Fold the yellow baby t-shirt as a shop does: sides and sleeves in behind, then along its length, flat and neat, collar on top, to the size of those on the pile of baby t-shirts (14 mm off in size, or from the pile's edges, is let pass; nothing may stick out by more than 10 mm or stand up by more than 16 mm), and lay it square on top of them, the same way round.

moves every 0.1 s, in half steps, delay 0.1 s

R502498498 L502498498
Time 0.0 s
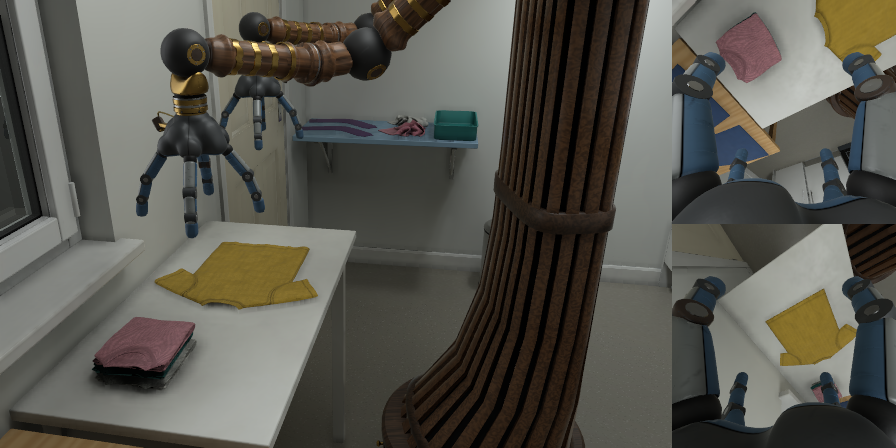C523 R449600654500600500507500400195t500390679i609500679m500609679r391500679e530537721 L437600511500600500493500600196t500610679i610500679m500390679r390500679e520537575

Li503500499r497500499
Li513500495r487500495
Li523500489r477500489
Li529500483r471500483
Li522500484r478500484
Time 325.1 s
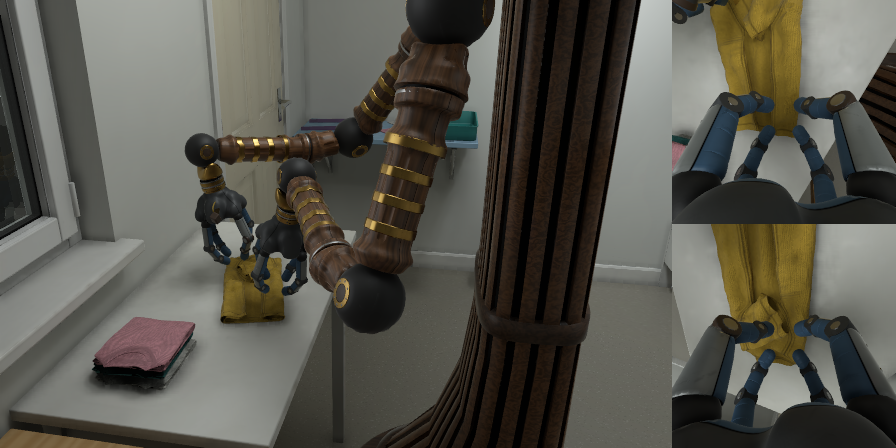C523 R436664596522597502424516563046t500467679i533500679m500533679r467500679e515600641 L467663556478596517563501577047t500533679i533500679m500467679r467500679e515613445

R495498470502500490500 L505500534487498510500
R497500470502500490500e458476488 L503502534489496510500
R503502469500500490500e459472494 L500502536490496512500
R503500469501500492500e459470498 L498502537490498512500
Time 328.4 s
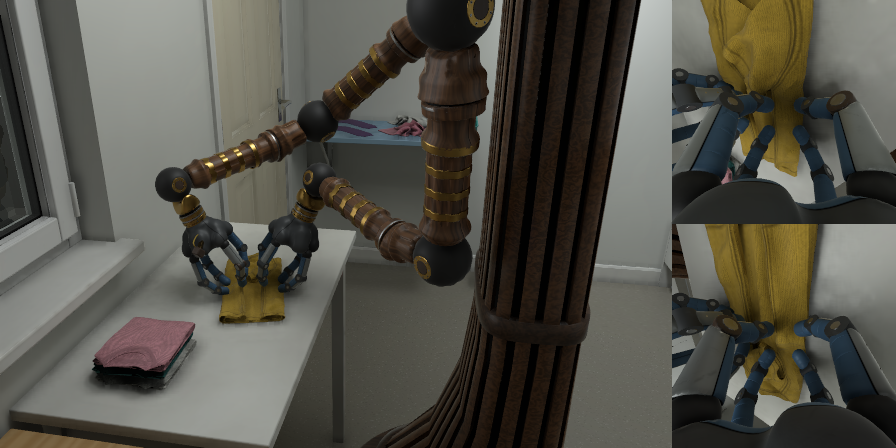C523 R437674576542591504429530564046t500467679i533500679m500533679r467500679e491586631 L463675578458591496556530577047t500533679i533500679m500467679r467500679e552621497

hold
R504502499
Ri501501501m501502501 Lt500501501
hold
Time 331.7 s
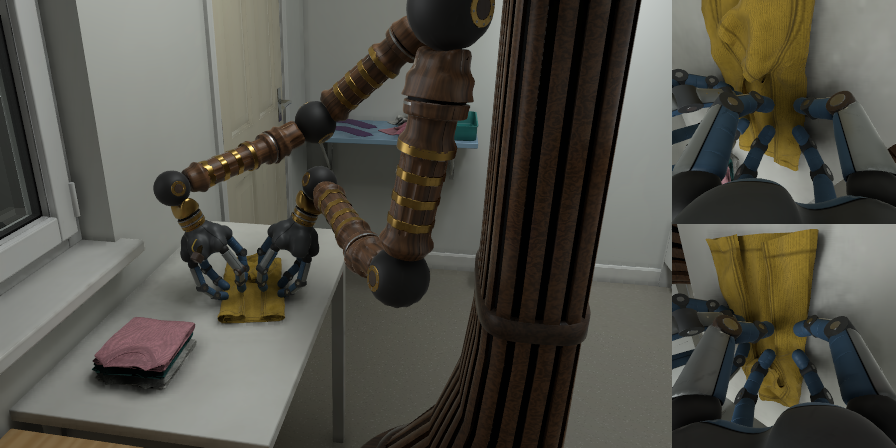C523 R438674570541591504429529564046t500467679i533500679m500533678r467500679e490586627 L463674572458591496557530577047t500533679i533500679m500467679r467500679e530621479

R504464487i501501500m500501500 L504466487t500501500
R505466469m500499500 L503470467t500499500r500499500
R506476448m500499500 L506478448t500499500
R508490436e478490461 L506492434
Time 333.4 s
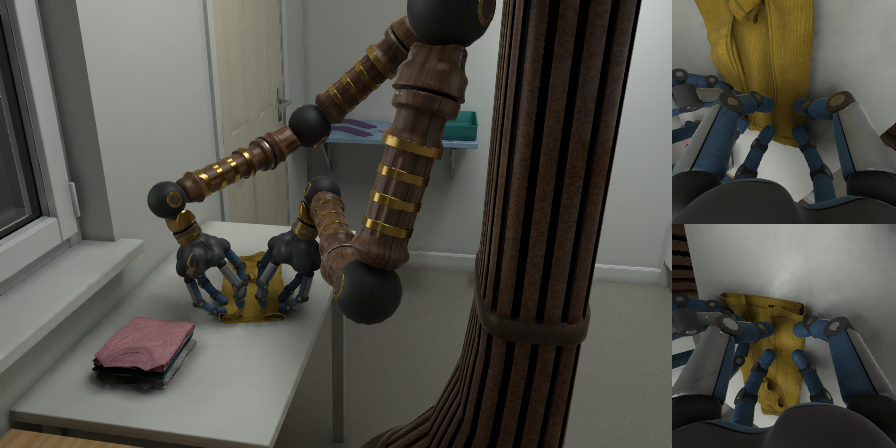C523 R439675552541591504429529564045t500467679i531500678m499532678r467500679e486586616 L465675555458591496557530577045t500531678i533500679m500467679r468499678e515616456

R504470499i503500501m501502501 L502472498
R503462495i501500500 L503468495t500499500
R504468483i499500500m500499500e485486494 L504474483t500499500
R505482467m500499500 L505484467r500499500
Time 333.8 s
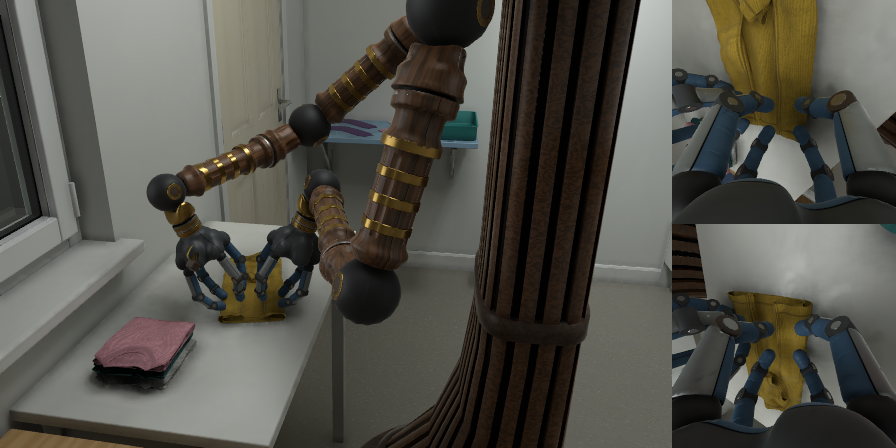C523 R440669552541591504429529564047t500467679i534500679m500534679r467500679e487585618 L465670554458591496557530577048t500534679i533500679m500467679r466501679e515615455

R505504469 L503500469
R504522483 L504518483
R503528495 L503526495
R502526502 L502524500
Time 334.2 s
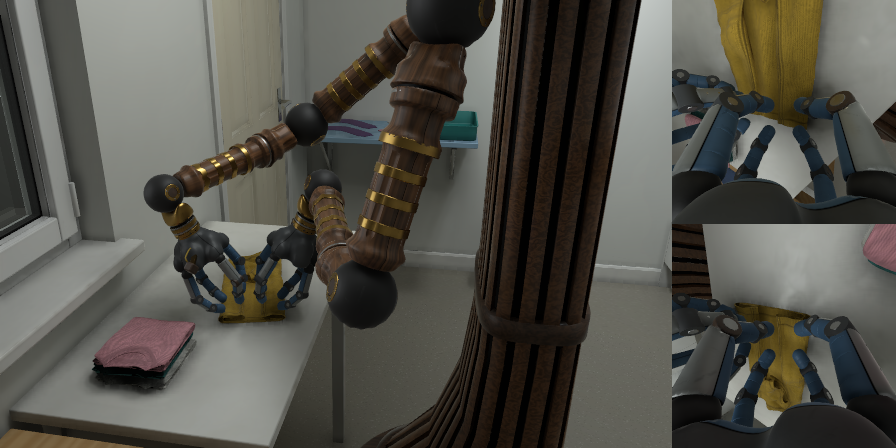C523 R440670546542591505429529564046t500467679i533500679m500533679r467500679e485584614 L465670549458591496557530577047t500533679i533500679m500467679r466500679e513613449

R502520502 L502520502
R502516502 L502516502
R502508500 L502510500
R502504500 Lr500501500
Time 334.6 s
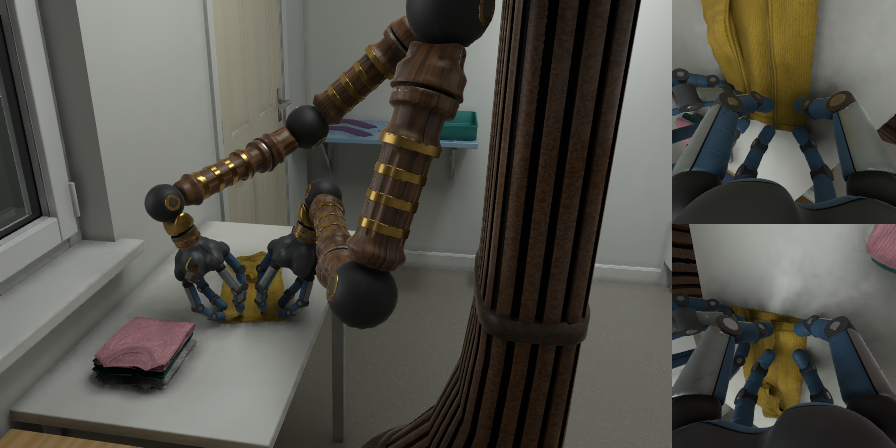C523 R440675546542591504429530564045t500467679i533499679m500532679r467500679e485585612 L465675549458591496557530577046t500532679i533500679m500467679r467499679e513613449

Rm501502500
Ri502501500 Lt500502501
Rm502503501 Lt500503501
Ri503502501 Lr498502501
Ri503502501m502504501
Ri504502502m503504502 Lt500503501r498502501
Lt500504501
R504494501m503504502 L502498500r497503501
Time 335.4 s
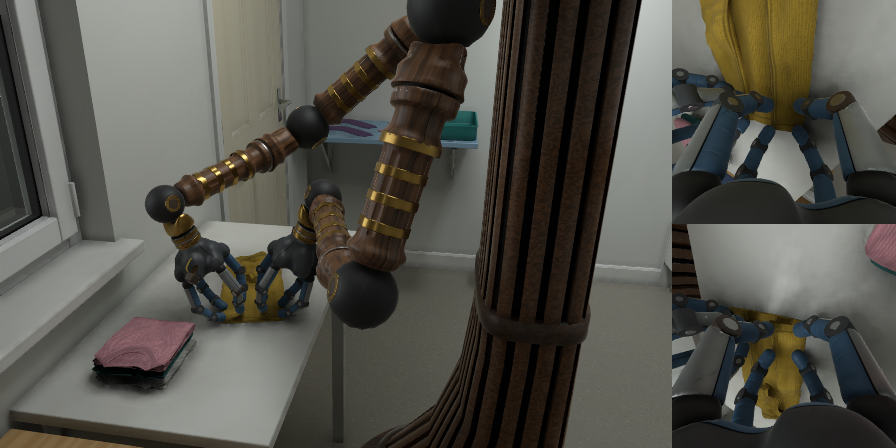C523 R440675546541591504429529564045t500467679i532500678m499532678r467500679e485585612 L465675549458591496557529577046t500532678i533500679m500467679r468499678e513613449

R504486501t500499500i505502502m503505502r499500500 L502488500t500505502i502500500m500499500r496503501
R504480501t500498500i505501501m502505501r498500500 L500480500r496502501
R504474499t500499500i502500500m501503500r499500500 L500474500t500502500m500498500r497500500
R507474495502500500500t500497500i501499499m499501499r497500500 L501474494502500500500i503500500m500497500r498498500
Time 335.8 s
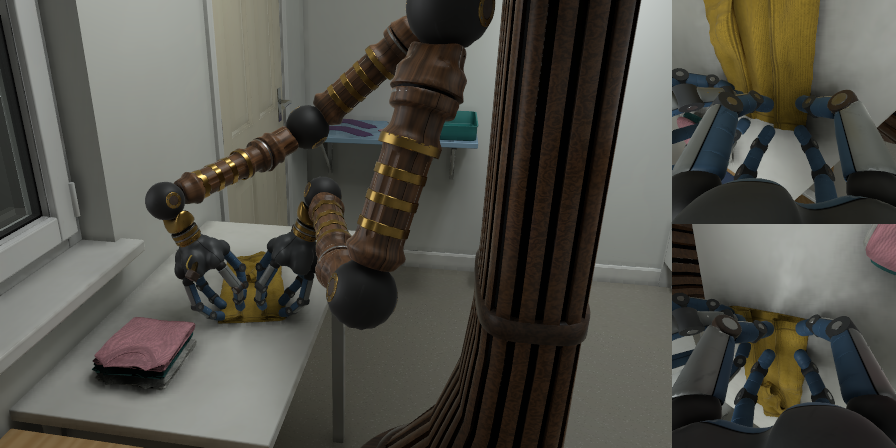C523 R440673546541591504429529564050t500466679i536501680m502536680r466500679e486586613 L465673548458591496557530577051t500537680i534500679m500466679r465502679e513613449

R510480488504500499500m498500499 L498480486504500501500t500500499i502500500
R509488482504500499500e488490488 L497488482r500499500
R507496483 L500498484
R504502489 L500502488
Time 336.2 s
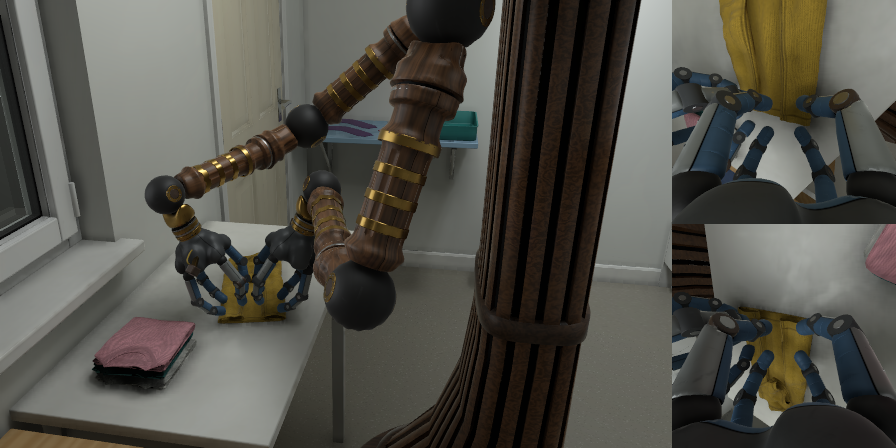C523 R442669544541591506429528565054t500463679i537500679m500537679r464500679e484585612 L465668546458591498557528577054t500537679i536500679m500464679r463500679e512612445

R503504495 L501504496
R504502499 L502504500
hold
R502500502
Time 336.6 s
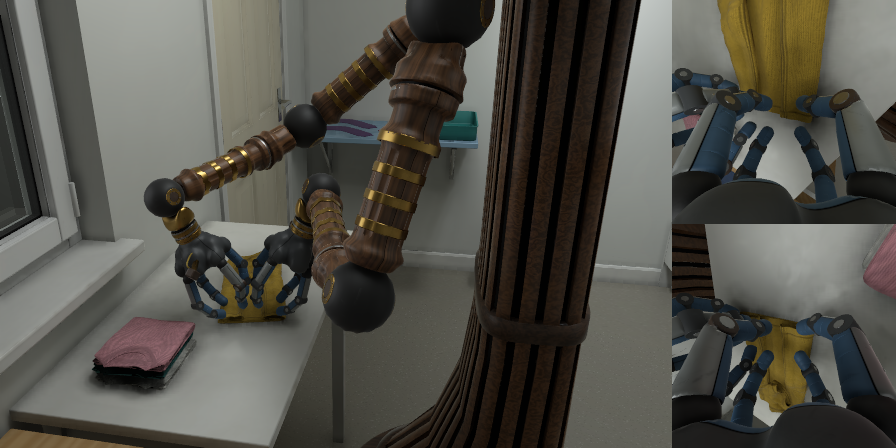C523 R442669542542591506429528565054t500463679i537500679m500537679r464500679e484584611 L464669544458591498557528577054t500537679i536500679m500463679r463500679e511611444

hold
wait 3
R503498504 L505498503
hold
hold
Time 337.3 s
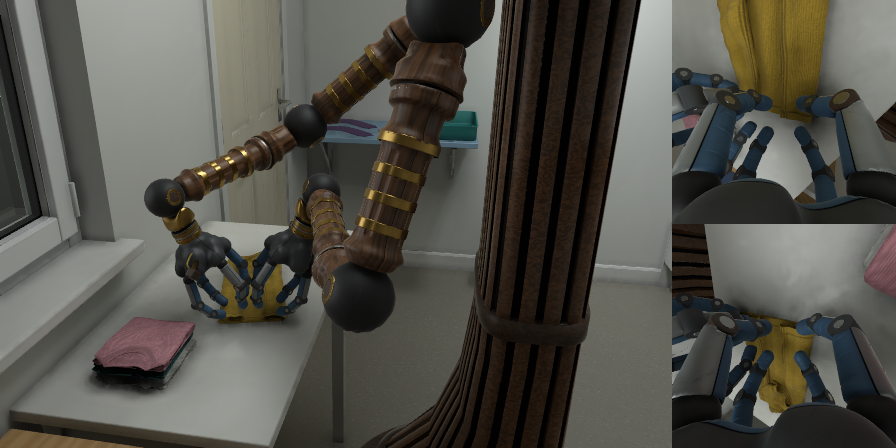C523 R442669542542591506429528565054t500463679i537500679m500537679r464500679e484585611 L464669544458591498557528577054t500537679i536500679m500463679r463500679e511611444

hold
R504506499 L500506498
R506510499 L500512498
R506514497 L500514498
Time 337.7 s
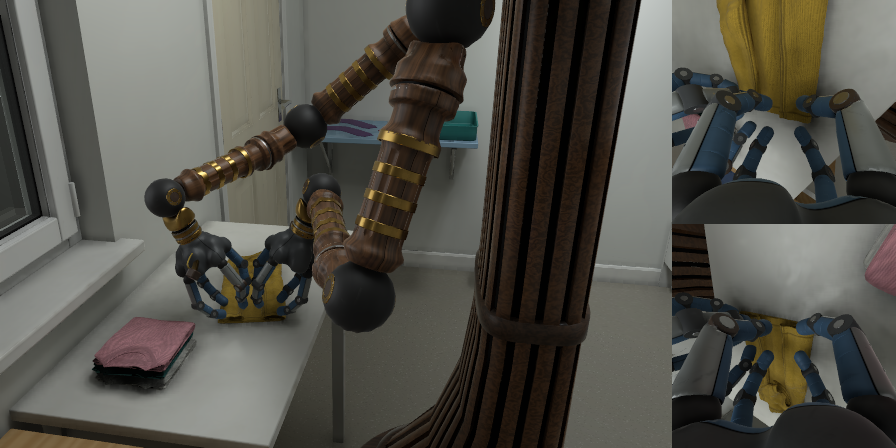C523 R442670542542591506429528565054t500463679i537500679m500537679r464500679e484585611 L464670544458591498557528577054t500537679i536500679m500463679r463500679e511611444

R506514497 L500514498
R504512499 L502512498
R504510501 L502510498
R502508502 L502508500
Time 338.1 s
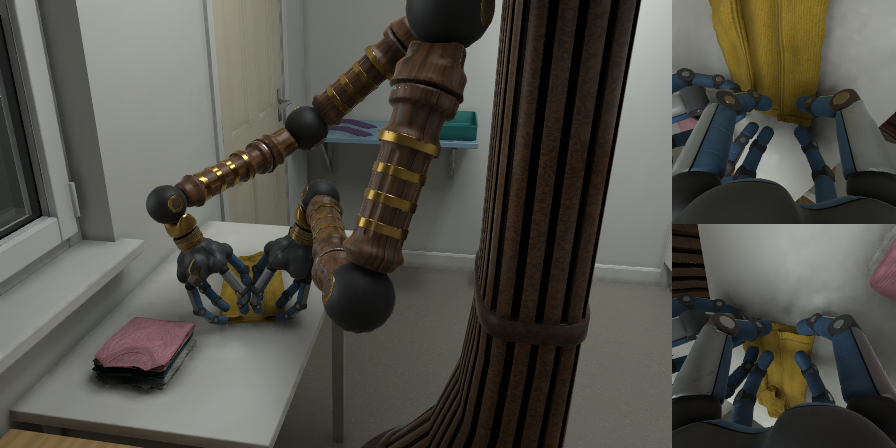C523 R443673542542591506429528565054t500463679i537500679m500537679r464500679e485586610 L464673544458591498557528577054t500537679i536500679m500463679r463500679e511611443

R502506502 L502506502
R502504502 L502504502
L500504500
L500504500500500500500
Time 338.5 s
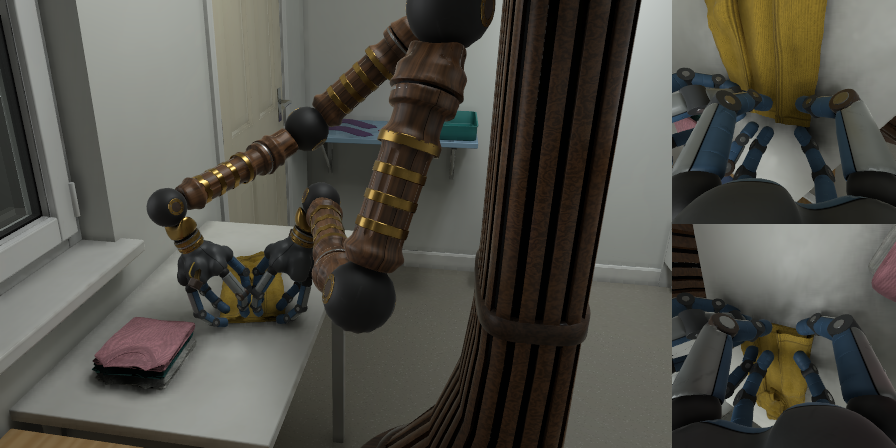C523 R443675542542591506429528565053t500463679i537500679m499536678r464500679e485586609 L464675544458591498557528577053t500536678i536500679m500463679r463500679e511611443

hold
Rm501502501 Lt500502501
Rm501502502
Lt500503502r499500500
hold
Rm501503502
Lt500504502
R504502499m502504501
R504504499502500500500 L500504498502500502500
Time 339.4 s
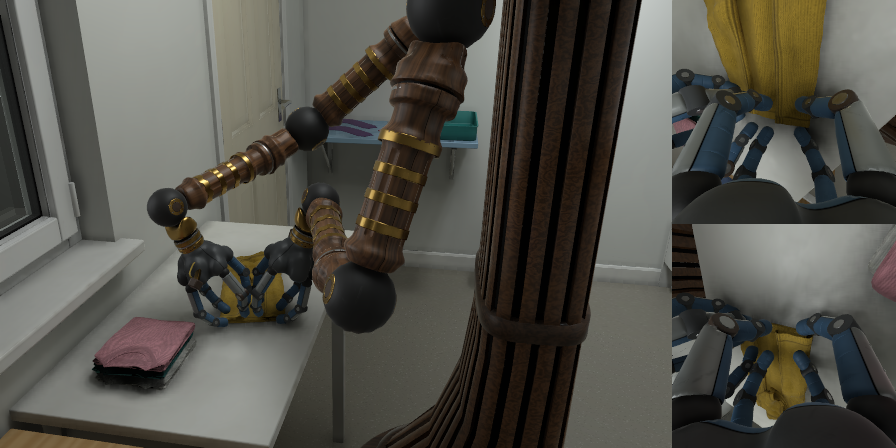C523 R443675542541591507429528565052t500463679i537500679m499535679r464500679e485586609 L464675544458591499557527578052t500535679i536500679m500463679r463500679e511611443

R504504499504500499500t500503500i498500500m501500501r502500500 L502506498504500501500t500501501i498500500m500503500r503500500
R502504502504500499500t500502499i497500499m501497499r504500498 L502506500t500497499i494500498m500506498r506500498
R501506504t500506497i492500497m501491497r509500496 L502506502t500492497i487500495m500513495r512501496
R499504506t500509496i487500495m501487495r514500494 L503504504t500488495i483500492m500517492r516501493
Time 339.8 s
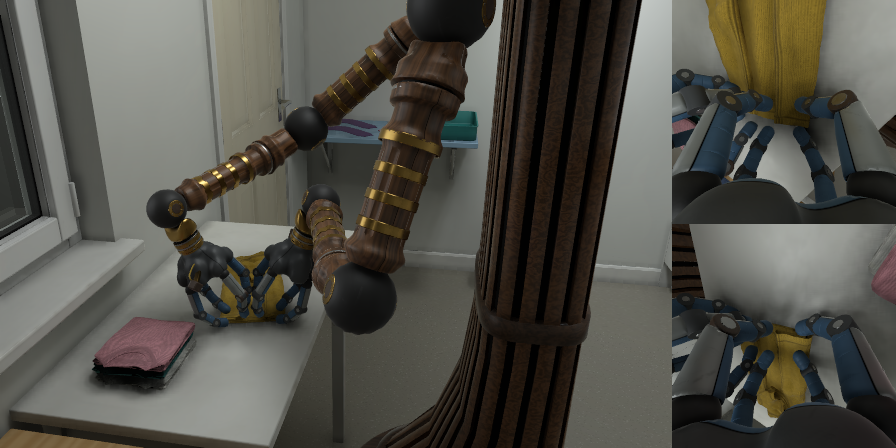C523 R443675542541591509429526566049t500465679i535500678m499534678r465500679e484585608 L464675544458591501557525578048t500533678i534500678m500466679r466499678e511610441

R499502506r511500496 L505502505i487500494
R499500504t500506498i491500496m500491496r509500496 L507502507t500494498i492500497m500508497r508500497
R499500504t500494504i507500505m500507505r492500505 L507502507
R499500504t500496504i506500506m500506506r494500506 L505500505t500498500i498500500m500502500r503500500
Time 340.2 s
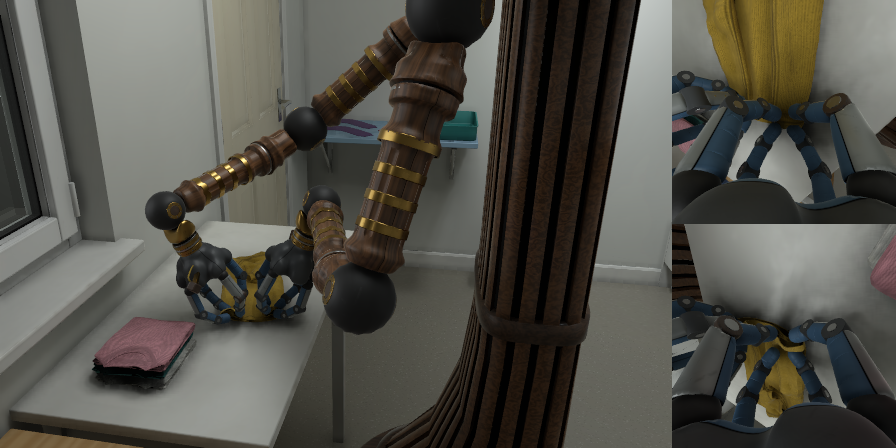C523 R442676543542590509429526566027t500474675i522500673m500521673r479500673e484585608 L465676545458591500557526578020t500522674i518500671m500482671r481500672e512611442

R497500505t500498503i504500505m500504505 L505500505t500498500i498500500m500502500
R497502505t500503501i499500502m500500502r502500501 L505502505t500497500i498500500m500502500r503500500
R497504507t500505500i497501501m501498501r505500500 L505502505i497500500m500503500r503500499
R497504507t500505500i497502501m501498502r505500500 L505500505t500497500m500503500r503500499
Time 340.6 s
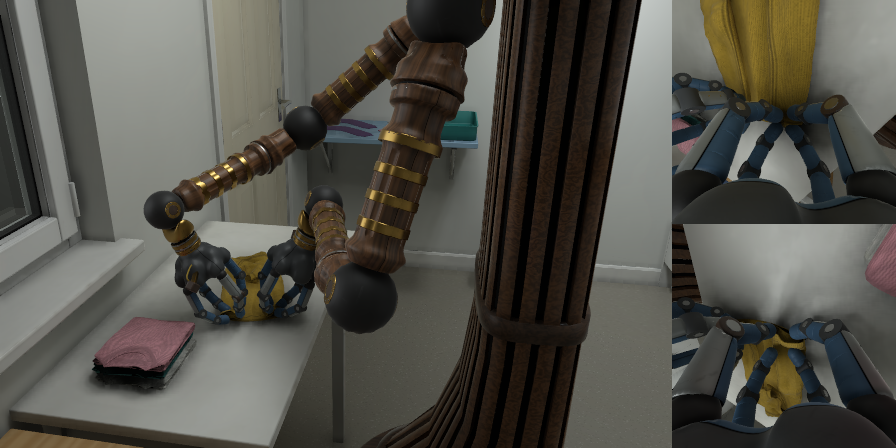C523 R441676543542590509429526566032t500471679i525498678m499523677r473500679e484585607 L465676546458591500557526578015t500519674i516500671m500484671r484500672e512611443

R497504507t500505500i497502501m501499502r505500500 L505500505i497500500m500503500r503500499
R499504506t500505500i497502501m501499502r505500500 L505502505t500497499i497500499m500503499r504500499
R499504508t500505500i497502501m502498502r505500500 L507502507t500497499i496500499m500503499
R497504509t500505500i497502501r505500500 L507502507m500503499r504501499
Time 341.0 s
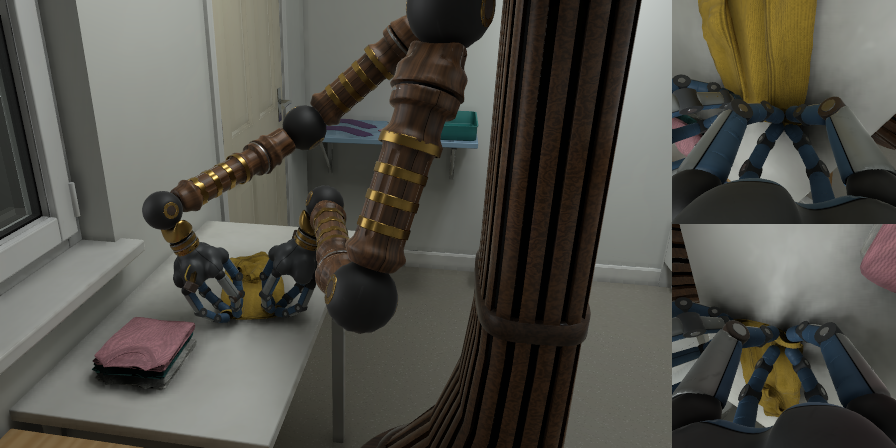C523 R440676544542590509429526566020t500478679i519498678m498517677r479500679e484585607 L466677547458591500557526578010t500517674i513500672m500487672r485499672e512612444

R499504506t500505500i498502501r504500500 L505502505m500504499r504501499
R501504504t500504498i495502498m501497499r507500497 L503502504t500497499i496500498r505501498
Rt500509496i488502494m502490495r514500493
Rt500512493i483503490m502484491r518500489 Lm500505498
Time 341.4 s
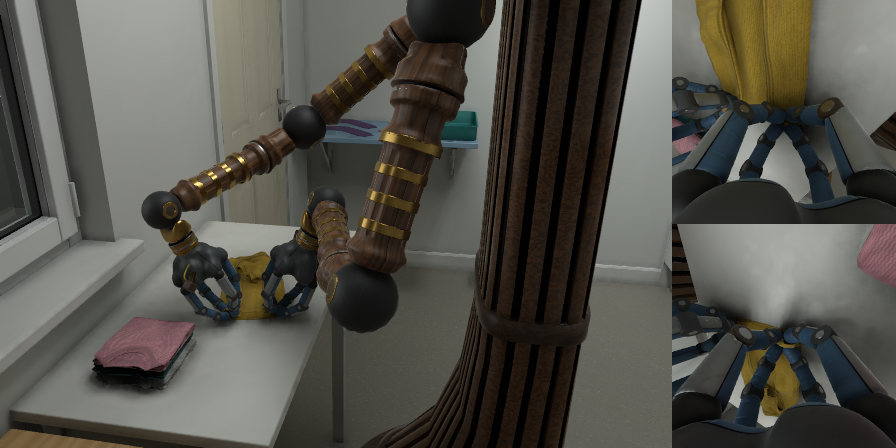C523 R439677545542591509429526566010t500483679i515497678m498513677r484500679e483584607 L467677547458591500557526578009t500515674i512501672m500487673r486499673e513612445

Lt500497499m499505498r506501498
hold
Li496499499
Ri486504492 Lt500497499m499505497r506502497
hold
Lt500496499i496500498r507502497
Lm499506497
Li496500498
R502498502 L500500500t500496498m499506497r508502496
R502496502 L500496500i495499498
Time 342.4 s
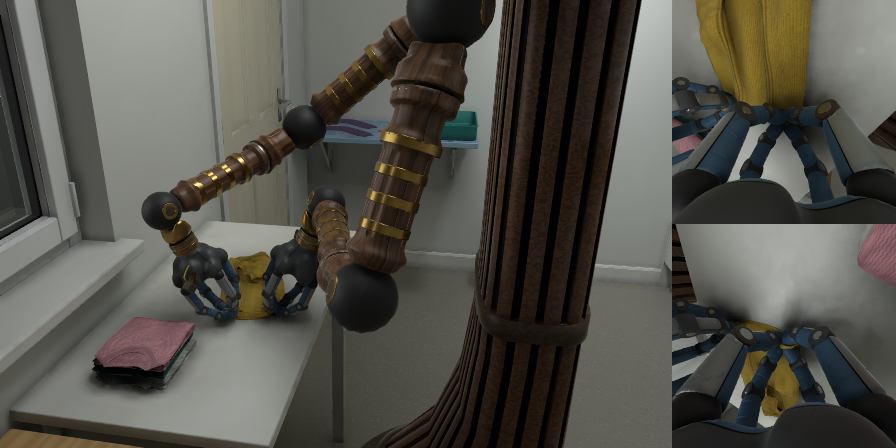C523 R439677545542591509429526566005t500486677i512495677m498511677r487500677e484584607 L467677548458591500557526578006t500514675i510501672m501489673r486498674e513612445

R503490504 L500490500m499506497
R503484504t500507496i489504493m502488493r512499493 L502484502t500495498
R502478502t500503499i494504497m502493497r507499497 L503480504r509502496
R503476504t500502499i496504498m502495498r505499498e493488509 L503476504m499507496
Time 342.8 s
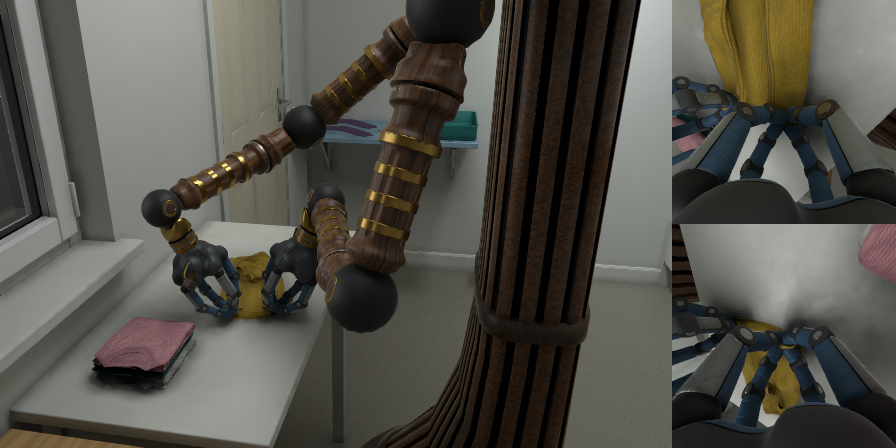C523 R439675545542591509429526566005t500486677i512496677m498511677r487501677e484584608 L467675548458591501557526578006t500514675i510501673m501489673r486498674e512612445

R501474506 L501474504t500494497i494499497
R501472508i495504498m502494497r506500497 L501472506r510502495
R503472508498500500500 L501474508498500500500
R502472510 L502474512m499508497
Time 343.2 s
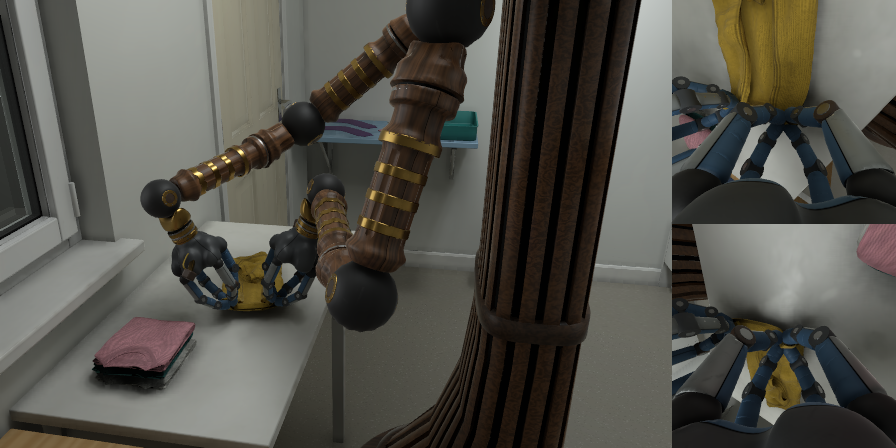C523 R439670546541591509429526566007t500486678i513496677m498512678r487501677e483583611 L467670548458591500557526578005t500514676i509501673m501489673r486498675e512612446

R502480510498500498500 L502480510498498500500
R503490506 L501490506m499508496
L500498502498500500500t500493496i494499496
Li493498496r511502494
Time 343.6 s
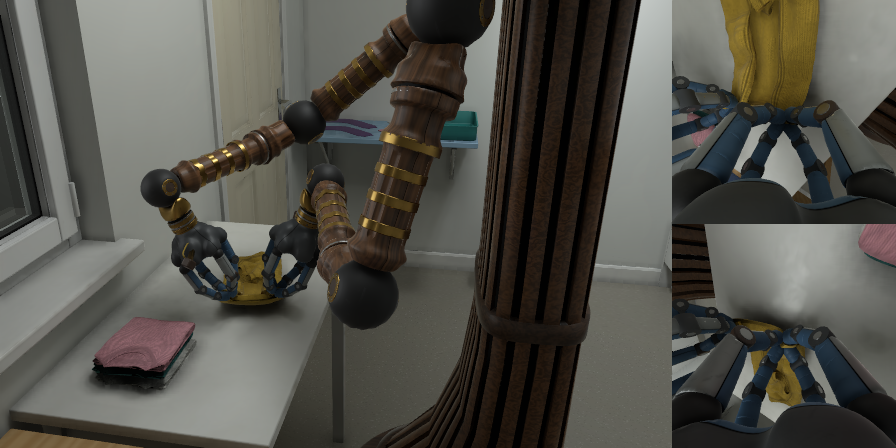C523 R439666548542591507429527565007t500486677i513496678m498512678r488501677e483583614 L467666550458591499556527578005t500514676i509502673m500490674r486498675e513613449

hold
hold
R501492504 L503492504
R501486508 L501486508
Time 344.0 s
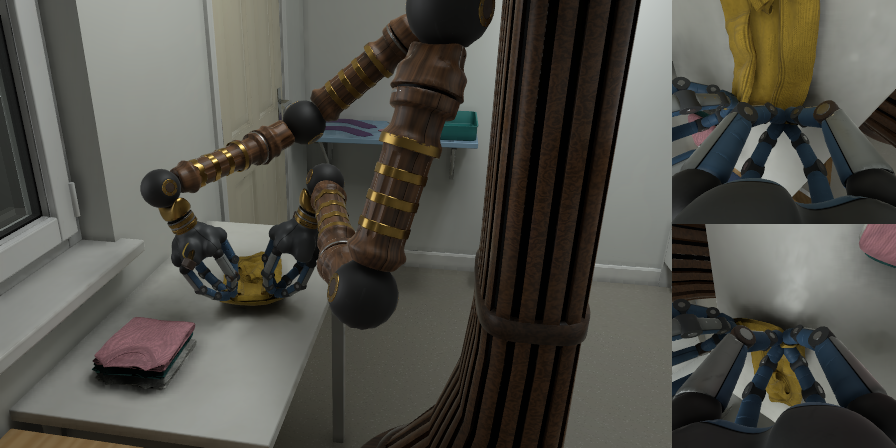C523 R439666547542591507429527565007t500486677i513496678m498512678r488501677e483583614 L466666550458591499556527578005t500514676i509502673m500490674r486498675e513613449

R500480512498500500500 L502480512498500500500
R500478516496500501500 L500478514e514512528
R501476520 L500476516496500501500
R501476520498500498500e497490521 L501476520496500501500
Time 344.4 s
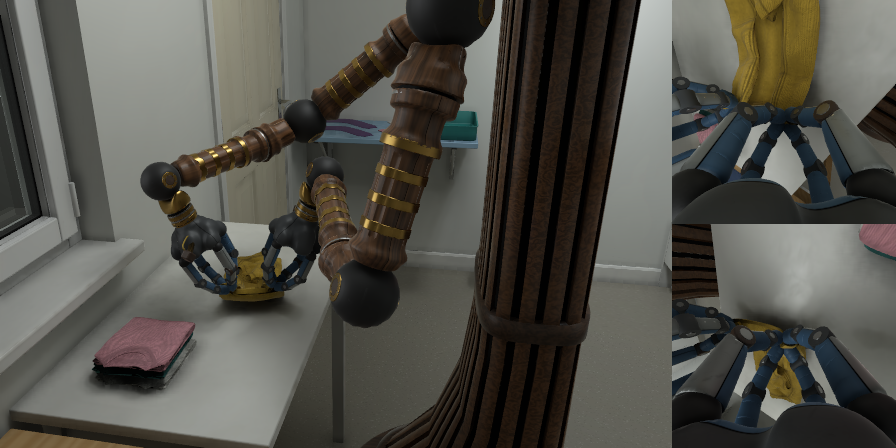C523 R439662550541591506429528565007t500486677i513496678m498512678r488501677e484583617 L466662552458591498557528578005t500514676i509502673m500490674r486498675e515615453

R499476522496500499500e490480528 L499476522496500501500
R498476525496500499500e489476532 L498476525496500501500
R498476527496500499500e493480531 L498476527496500501500
R500476528496500499500e495478533 L498478529496500501500
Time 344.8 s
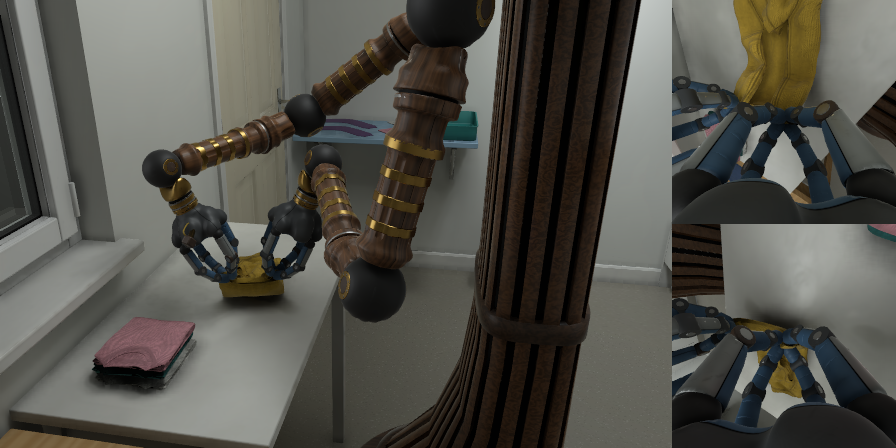C523 R438657554542591504429530564007t500486677i513497678m498512678r488501677e483580624 L465657557458591496557530577005t500514676i509502673m500490674r486498675e518618462

R499476531496500499500e494472537 L499478533494500501500
R499480533496500499500e497480533 L501480532494500501500
R500486526496500501500e501492522 L500488526
R500492516496500501500 L500492516498500502500
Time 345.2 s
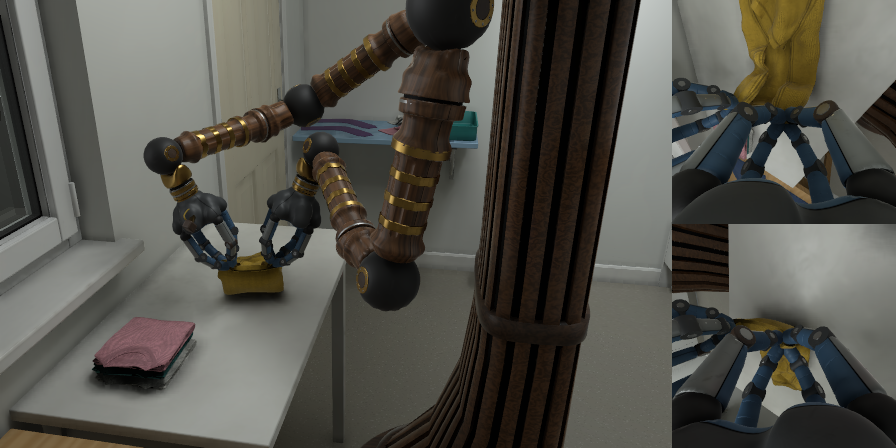C523 R438652561542591501429532563007t500486677i513497678m498512678r488501677e483575632 L465652564459591492557532575005t500514676i509502673m500490674r486498675e527621476

R500494512498500498500 L500494512498500502500
R500494512498500498500 L500494512498500502500e594502571
R500494514 L502496514496500501500e615496588
R501492522496500501500 L503494520494500501500e595488591
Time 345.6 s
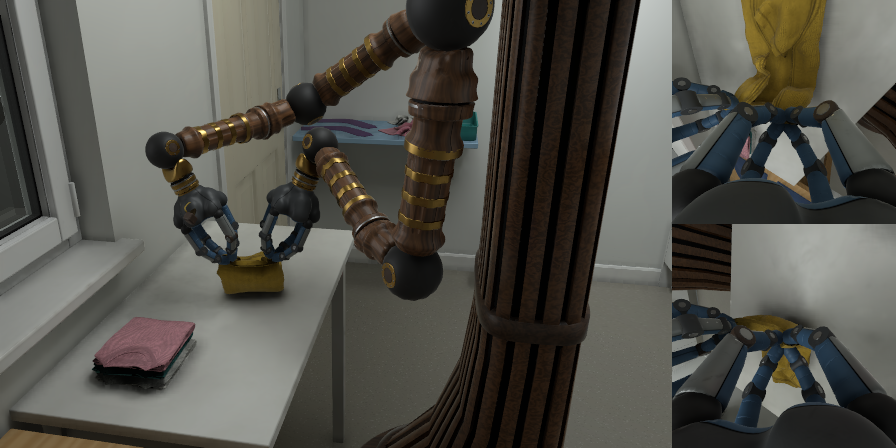C523 R437651564543590498429534562007t500486677i513497678m498512678r488501677e484575635 L464651567459591491557533575005t500514676i509502673m500490674r486498675e541622488

R500492528e502488524 L498490527e565482583
R497492533494500499500e497474531 L497490533496500503500e544480578
R495492533494500499500e501478532 L495492535494500503500e530478574
R497496535494500499500e508490527 L496494537492500501500e520478568
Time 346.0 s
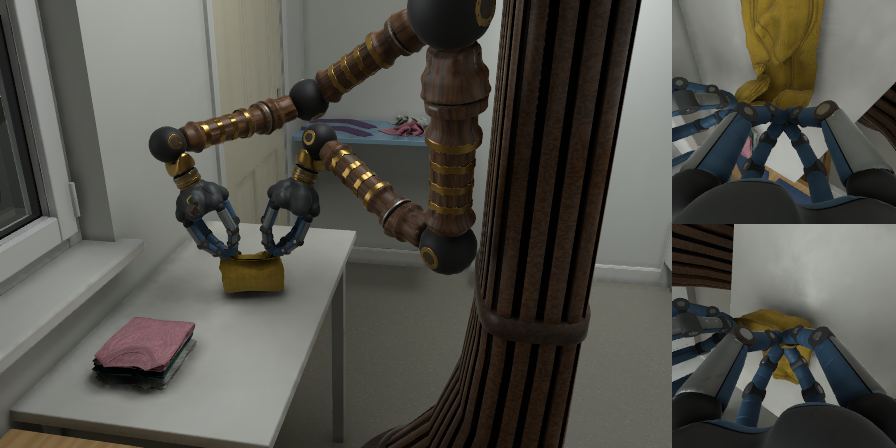C523 R437650570542590496429536561007t500486677i513497678m498512678r488501677e485573641 L464650573460591487557536574005t500514676i509502673m500490674r486498675e557618506

R497498535494500499500 L498496537494500501500
R498500537494500499500 L498498537494500503500
R500502536494500499500 L497502535494502501500
R499504535494500499500 L497504535494502501500
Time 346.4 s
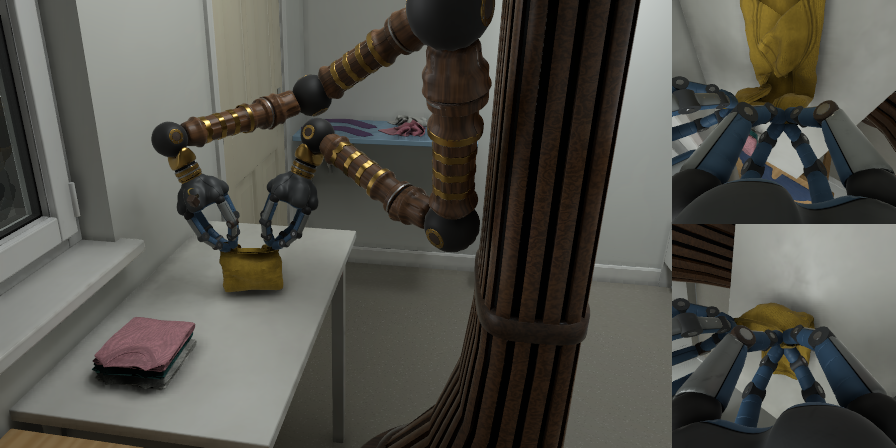C523 R436649579543590491430540559007t500486677i513497678m498512678r488501677e488572647 L463649581460590482557540572005t500514676i509502673m500490674r486498675e561613520

R497504533494500499500 L497504533496500501500
R497506531496500499500 L499504533496500501500
R499508531496500501500 L497508531494500501500
R498510529494500501500 L499510531494500501500
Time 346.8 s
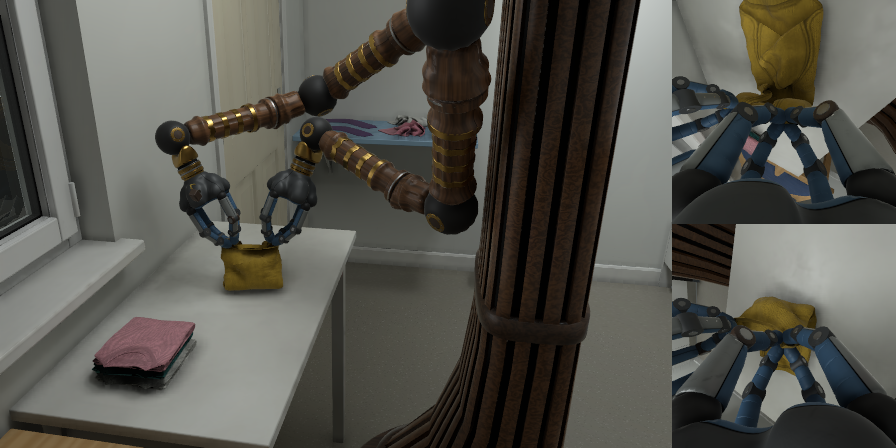C523 R435651586544589487430543557007t500486677i513497678m498512678r488501677e491573651 L462651589460589478557543570005t500514676i509502673m500490674r486498675e562609531

R499512531494500499500e508498513 L498512529494500501500e487484532
R500514526494500499500 L498514527496502499500
R499512522496500501500 L499514520496502499500
R500508514498500500500 L500508514498500500500
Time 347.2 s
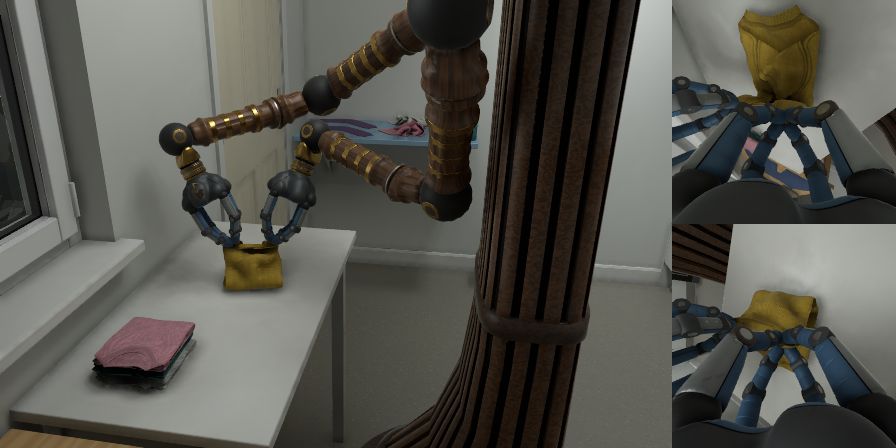C523 R434654593544588482430546555007t500486677i513497678m498512678r488501677e494573654 L461654595461588473558546567005t500514676i509502673m500489674r486498675e560605538

hold
hold
hold
hold
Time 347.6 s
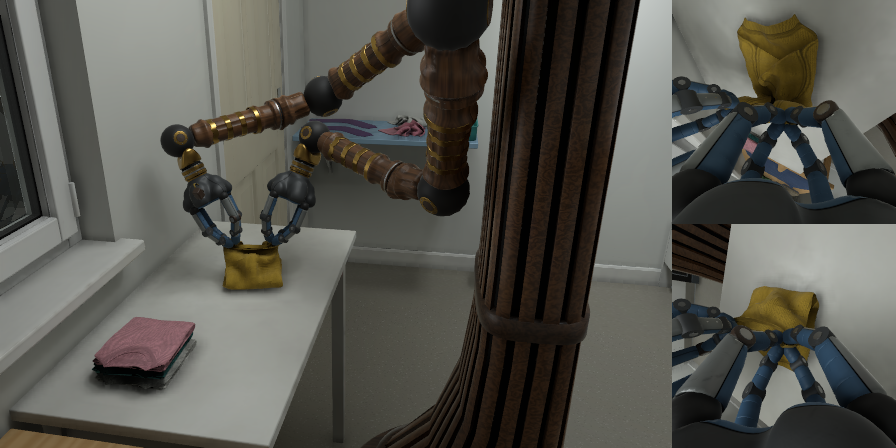C523 R434655595544588481430547554007t500486677i513497678m498512678r488501677e495574655 L461655598461588472557547567005t500514676i509502673m500489674r486498675e559603540

hold
R501498496 L501500496
hold
R501498496
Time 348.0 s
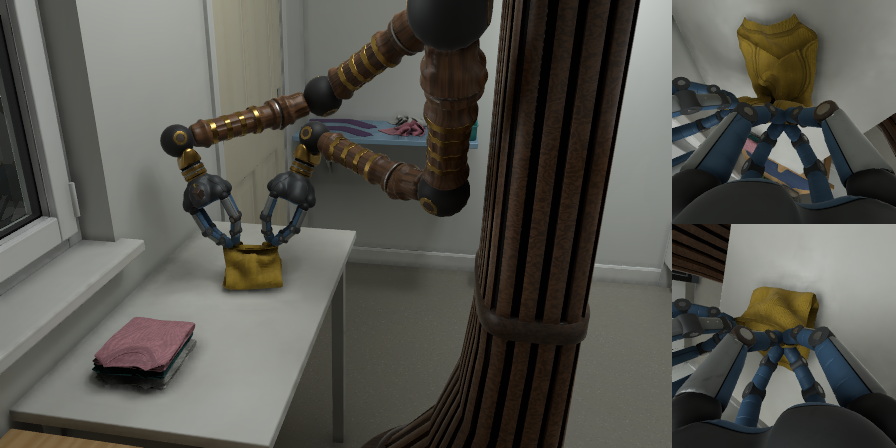C523 R434655595544588481430547554007t500486677i513497678m498512678r488501677e494574655 L461655597461588472558547567005t500514676i509502673m500489674r486498675e559603540

hold
hold
R501506508498500500500 L501504506498500500500
R498512516496500501500 L500512516496500501500
R499516522494500499500 L499516522496500499500
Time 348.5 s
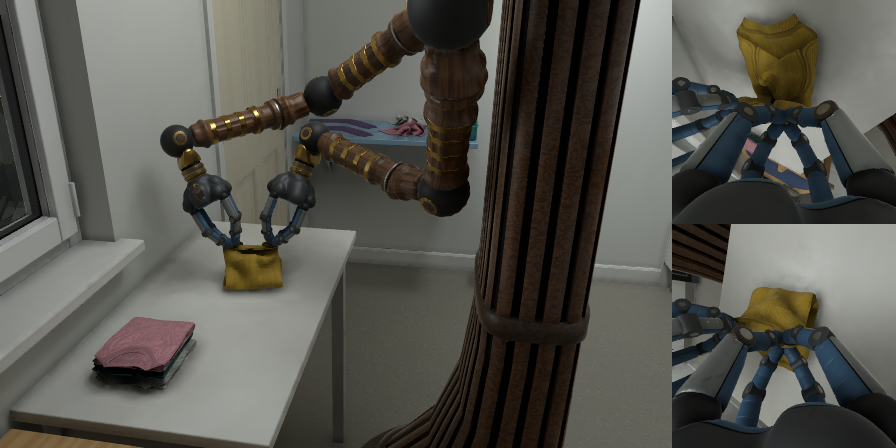C523 R434656595544588481430547554007t500486677i513497678m498512678r488501677e495574655 L461656598461587472558547567005t500514676i509502673m500489674r486498675e559603541

R499518522 L499516522496500499500
R499518520496500501500 L499518518496500501500
R498516516496500501500 L498516516
R500516516496500501500 L498514516498502500500
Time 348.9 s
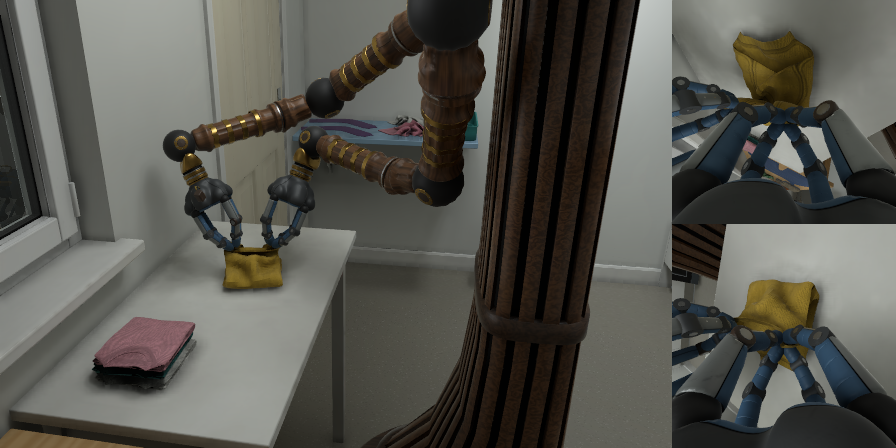C523 R433660600545587477430549552007t500486677i513497678m498512678r488501677e496575655 L460660603461586468558550565005t500514676i509502673m500489674r486498675e557600546

R500514514 L500514516498502500500
R500514514498500500500 L500516514498500500500
R500514512498500500500 L500514512498500498500
R500514512498500500500 L500512510498500498500
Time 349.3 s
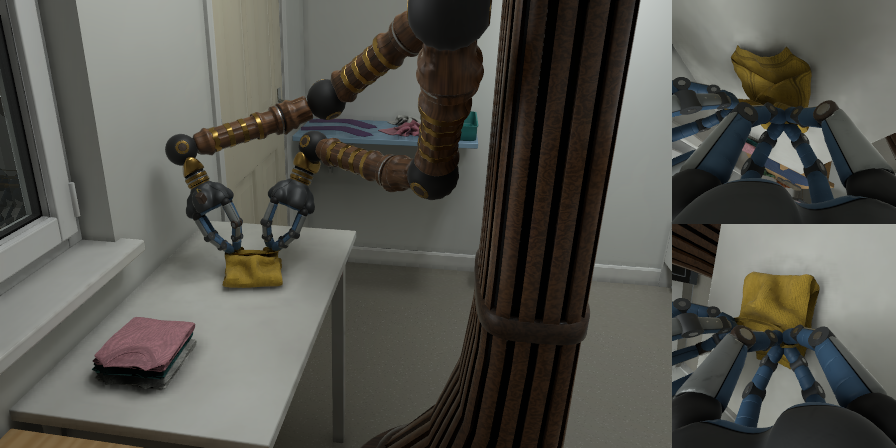C523 R433663604545586475430551550007t500486677i513497678m498512678r488501677e497576655 L460663607461586466558551563005t500514676i509502673m500489674r486498675e554597550

R499510508498500500500 L501510508498500500500
R503504504 L503506504
hold
L502498498
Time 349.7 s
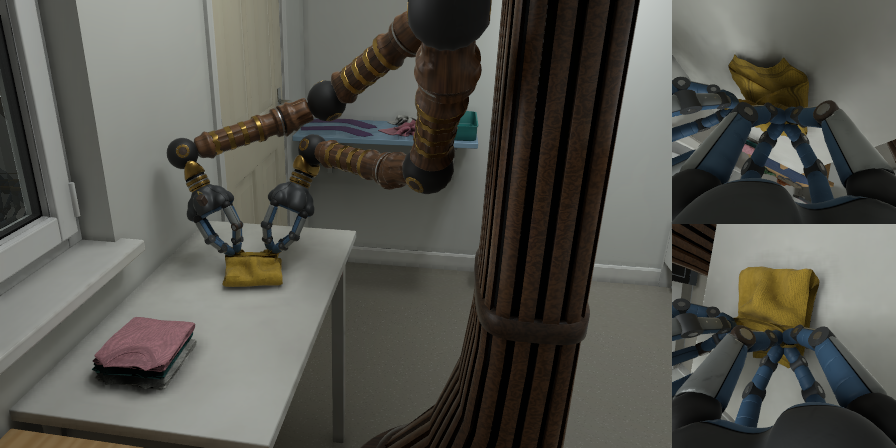C523 R433666606545585473431552550007t500486677i513497678m498512678r488501677e497577654 L459666609461585465558552562005t500513676i509502673m500489674r486498675e552595552

hold
hold
R500502502498500500500 L502502502498500500500
R501506504496500499500 L501506508
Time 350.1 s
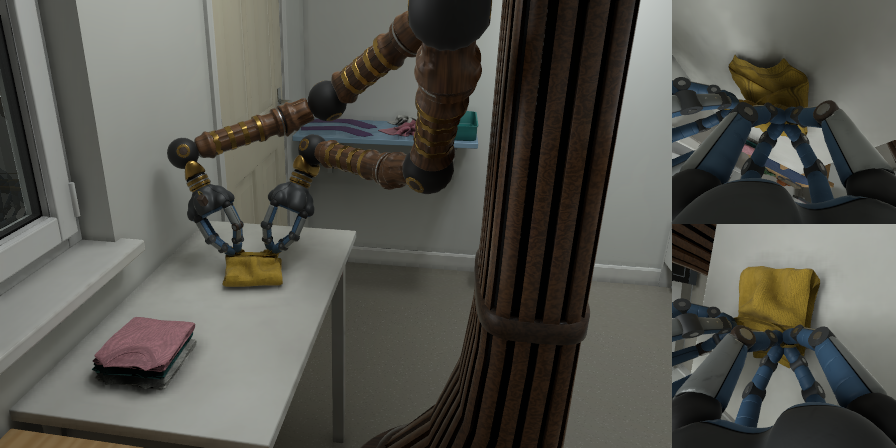C523 R433666606545585474430552550007t500486677i513497678m498512678r488501677e497577655 L459666609461585465558552562005t500513676i509502673m500489674r486498675e552595552

R501508506 L502508510498500500500
R501508506e491494497 L502508510
R501506504e494494499 L501506508e491482518
R500504502 L501504504r511502494e497482519
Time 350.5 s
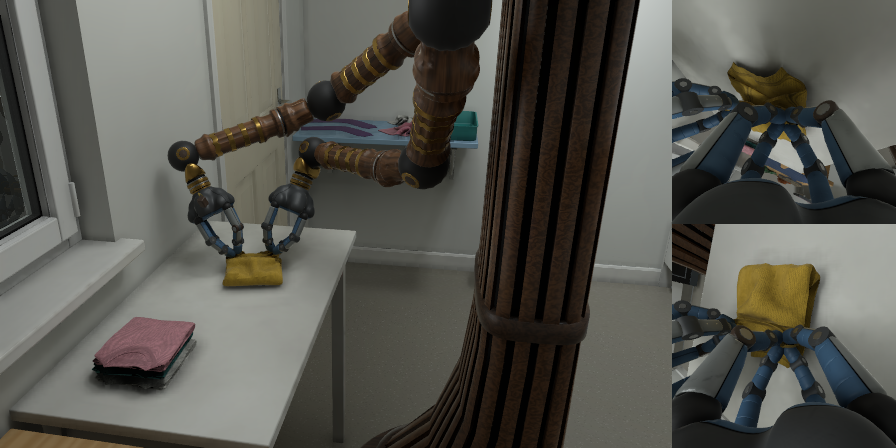C523 R433668608545585472431553549007t500486677i513497678m498512678r488501677e497577654 L459668611461584463558553562005t500513676i509502673m500489674r486498675e550593555

R502502500t500501500i497503498m502497498r502499499 L502500502t500496498i497498499m500504498r507502497
R504498501t500498501i502503500m502502500r497499501 L500500502t500504501i506498503m500495502r498502501
R507496503t500493501i509503501m502509501r490499501 L496498503t500508503i512498505m500489504r492502503
R507498503t500496501i505503501m501505501r494500501 L496498503t500508503i512499505m500489504r492502503
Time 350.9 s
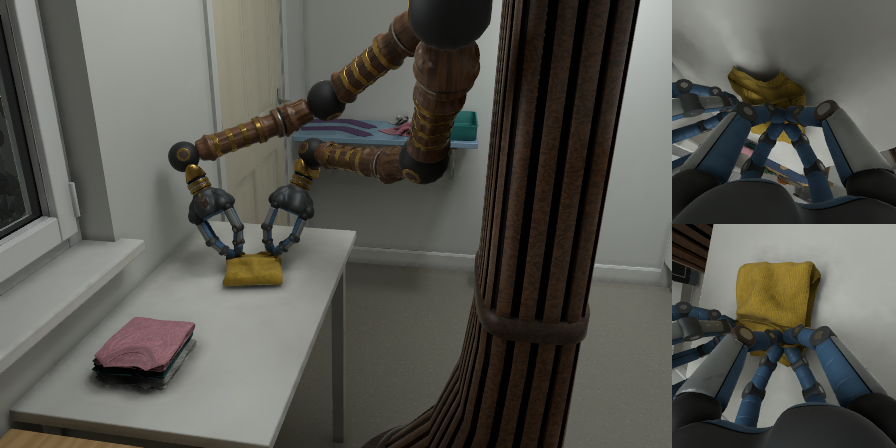C523 R433669609545585472431553549010t500484678i515498678m499514678r486500678e497577654 L459669612461585463558553562010t500516677i512501675m500487675r485498676e550591557

R505498503t500493501i509502501m501510501r491500501 L496498503t500508502i510500503m500490503r490501503
R505498503t500497500i504501500m500504500r497500501 L496498503t500503500i505500501m500495501r495501501
R505498503t500493500i507500500m500507500r493500500 L498498500t500504499i506500500m500495500r495500500
R507498503m500505500 L498496500t500503500i504500500
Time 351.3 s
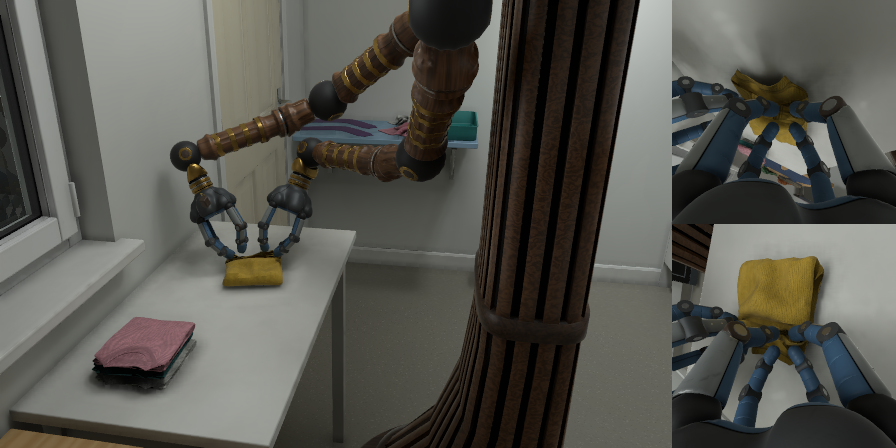C523 R434669610545585472431553549026t500477679i523500679m500523679r478500679e498577655 L458669614461585463558553562029t500524679i524500679m500476679r475500679e549590558

L498496500
R504498499
R502498500
hold
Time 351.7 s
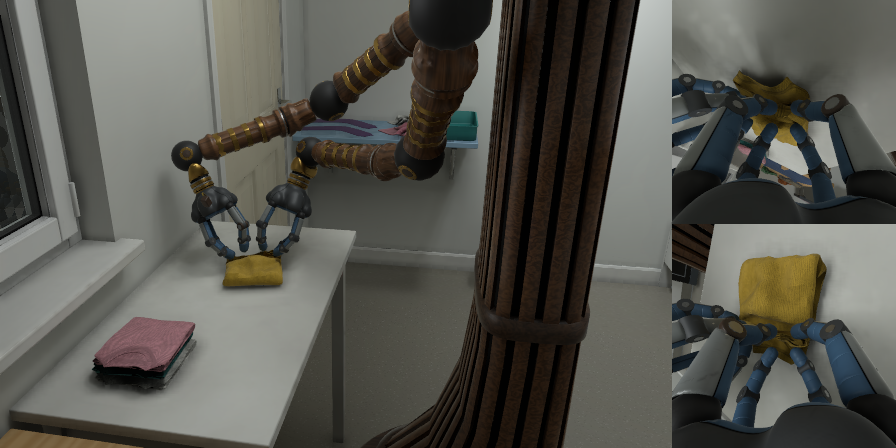C523 R434669611545585472431553549035t500473679i527500679m500527679r473500678e499577656 L457669614461585463558553562035t500527679i527500679m500473678r473500679e548589559

hold
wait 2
R503494495512500500500 L501496492510500502500
R503492493524500500500 L502492484523502505500
R504492489531498501500 L503492477529502506500
